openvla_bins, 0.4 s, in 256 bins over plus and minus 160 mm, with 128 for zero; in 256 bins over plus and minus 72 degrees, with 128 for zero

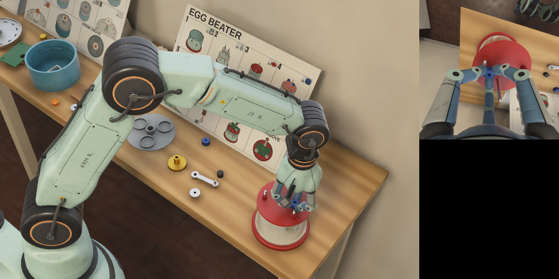R 190 141 1246, 2 67 75, -57 -61 55, 13, tips 0 -14 146, 13 7 145, -13 8 145. Base. Camera 1170, 0 -65 -76

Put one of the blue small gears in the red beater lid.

128 132 133 128 128 128 1 128 128 128 128 128 128 128 128 128 128 128 128
